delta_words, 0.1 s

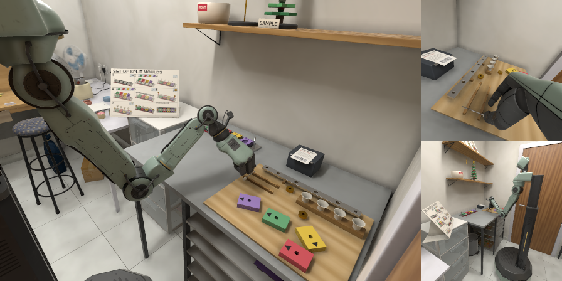R 152 522 732, 25 94 23, 67 0 -74, 5, tips 20 39 148, 21 73 150, 8 52 90, -13 49 79. Base. Camera 594, 2 48 88, 100 -3 0

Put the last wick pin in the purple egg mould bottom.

R down 22 tipaway 0 open 1t500500500i500500500m500500499r500500500 B500500500
